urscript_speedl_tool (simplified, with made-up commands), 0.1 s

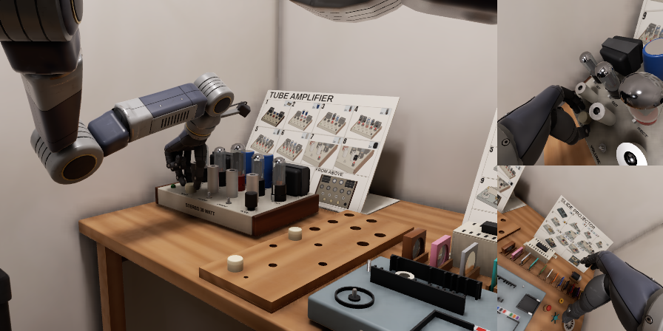R 402 10 485, 0 100 0, 69 0 73, 96, tips 15 -12 123, 21 106 124, 4 106 125, -13 107 122, -28 104 102. L -132 267 1034, 0 100 0, 62 0 -78, 31, tips 15 -24 124, 24 -70 125, 6 -70 125, -10 -40 62, -21 -39 56. Base. Camera 342, 0 22 98, 100 0 0

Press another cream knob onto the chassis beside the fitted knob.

right: speedl(in_tool([0.000, 0.000, 0.000, 0.00, 0.00, 0.00]), a=5)
right: rq_move(0)
right: set_thumb([0.000, 0.000, 0.000])
right: set_index([0.000, 0.000, 0.000])
right: set_middle([0.000, 0.000, 0.000])
right: set_ring([0.000, 0.000, 0.000])
right: set_little([0.000, 0.000, 0.000])
left: speedl(in_tool([0.012, 0.073, -0.130, 0.00, -0.01, 0.17]), a=5)
left: rq_move(162)
left: set_thumb([0.000, 0.000, 0.000])
left: set_index([0.000, 0.000, 0.000])
left: set_middle([0.000, 0.000, 0.000])
left: set_ring([0.001, -0.001, 0.010])
left: set_little([0.000, 0.000, 0.000])
set_base([0.000, 0.000, 0.00])
